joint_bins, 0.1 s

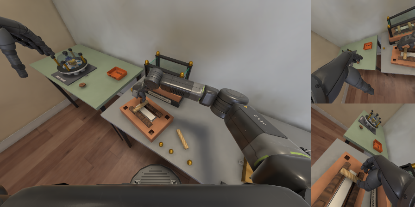R joints 69 12 -78 84 55 -60 24, 498 90 155, 0 0 -100, 66 75 0, 36, tips 15 22 124, 21 72 125, 4 72 126, -13 72 122, -27 74 110. L joints 87 73 -38 116 85 -106 37, 370 355 474, 0 0 -100, -100 0 0, 96, tips 15 12 123, 21 -106 124, 4 -106 125, -13 -107 122, -28 -104 102. Torso joints 364. Base. Head 0 51. Camera 67 -3 650, 62 0 -78, 0 -100 0

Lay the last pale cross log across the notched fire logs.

128 128 128 128 128 128 128 95 128 128 128 128 128 128 128 128 128 128 128 128 128 128 128 128 128 128 128 128 128 128 255 128 128 128 128 128 128 128 128 128 128 128 128 128 128 128 128 130 141 119 128 128
